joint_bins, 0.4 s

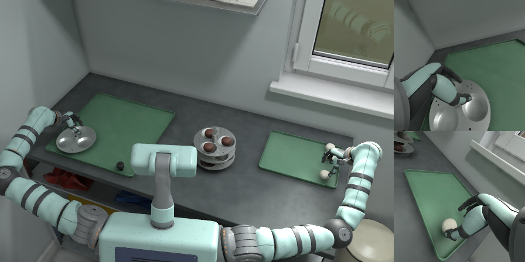R joints 38 83 22 68 135 -112 18, 547 -544 59, -7 28 -96, 97 26 0, 36, tips 13 6 104, 13 73 105, 6 37 62. L joints 81 104 -54 84 137 -60 34, 630 441 80, 7 -47 -88, -99 -15 0, 21, tips 13 -16 104, 13 -62 105, 6 -37 63. Torso joints 65. Base. Camera -476 -177 1155, 73 9 -68, 12 -99 0

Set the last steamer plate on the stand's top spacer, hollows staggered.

128 128 128 128 128 128 128 117 128 128 128 128 128 128 128 128 128 113 125 128 109 151 130 89 69 128 128 128 128 128 128 128 128 128 128 128 128 128
